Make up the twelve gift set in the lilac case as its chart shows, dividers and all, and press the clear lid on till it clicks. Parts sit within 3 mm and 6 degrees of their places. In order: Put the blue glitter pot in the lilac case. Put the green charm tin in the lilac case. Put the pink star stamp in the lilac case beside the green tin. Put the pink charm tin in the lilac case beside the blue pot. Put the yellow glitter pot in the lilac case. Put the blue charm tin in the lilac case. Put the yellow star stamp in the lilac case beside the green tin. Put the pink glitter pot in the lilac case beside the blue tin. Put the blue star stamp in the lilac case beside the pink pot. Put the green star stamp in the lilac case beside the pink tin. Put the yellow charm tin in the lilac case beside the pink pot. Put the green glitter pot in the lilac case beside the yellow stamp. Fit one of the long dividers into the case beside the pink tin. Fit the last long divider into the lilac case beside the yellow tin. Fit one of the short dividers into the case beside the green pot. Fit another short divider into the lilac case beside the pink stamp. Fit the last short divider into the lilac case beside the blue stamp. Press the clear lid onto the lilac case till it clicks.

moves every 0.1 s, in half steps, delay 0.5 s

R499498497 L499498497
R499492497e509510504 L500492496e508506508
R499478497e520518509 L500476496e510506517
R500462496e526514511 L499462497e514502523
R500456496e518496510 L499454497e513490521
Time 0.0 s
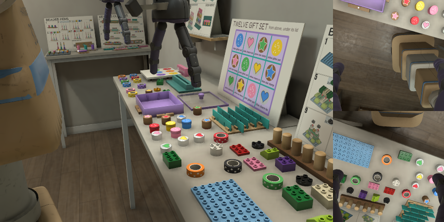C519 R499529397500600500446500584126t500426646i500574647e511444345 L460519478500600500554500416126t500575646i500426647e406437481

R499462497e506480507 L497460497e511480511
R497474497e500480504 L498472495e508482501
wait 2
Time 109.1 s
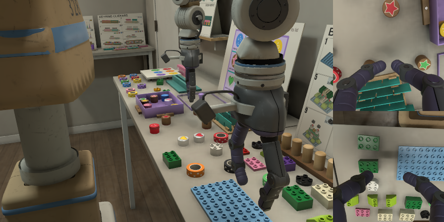C519 R525559343500600500473500596043t500470646i500529646e513463298 L518566474500600500495500600007t500512646i500489647e480472504

hold
L497496501500500500500
hold
L497508501500504500500t500511500i500488500
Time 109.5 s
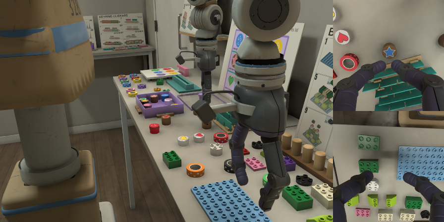C519 R525559343500600500473500596043t500470646i500529646e513463298 L524566467500600500499500600007t500512646i500489647e484473494

L497528503500510500500t500518500i500482500
L498542504500512500500
L498544504500508500500
L497540503
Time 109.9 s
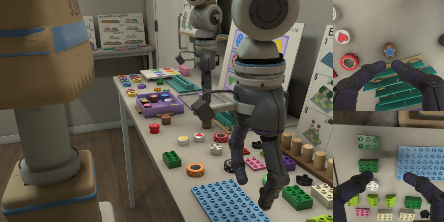C519 R525559343500600500474500596043t500470646i500529646e513463297 L524566467500600500499500600007t500512646i500489647e484473495

L495534502501502498500
L496530500i500499500
L497526501
L497518501
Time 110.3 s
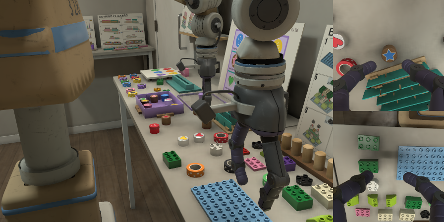C519 R525559343500600500474500596043t500470646i500529646e513463298 L524574467499600500506500600041t500529646i500472647e484477493

L497508501
hold
hold
hold
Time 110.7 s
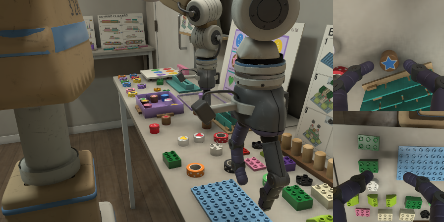C519 R525559343500600500473500596043t500470646i500529646e513463297 L524581467500600501507499600043t500530646i500471647e485482491

hold
hold
L496496505
hold
hold
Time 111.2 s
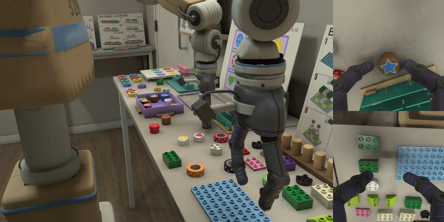C519 R525559343500600500474500596043t500470646i500529646e513463298 L524582467500600500507500600043t500530646i500471647e485483491

L496498500
hold
Lt500495500i500505500
hold
Lt500495500i500505500
Lt500495500i500506500
Lt500495500i500505500
Lt500495500i500506500
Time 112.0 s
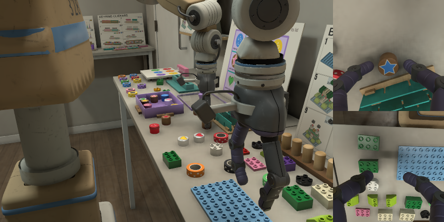C519 R525559343500600500473500596043t500470646i500529646e513463298 L524582468500600501507499600043t500530646i500471647e484483491

Lt500498499i500503499
Lt500494498i500509497
Lt500490496i500515494
Lt500489496i500517494
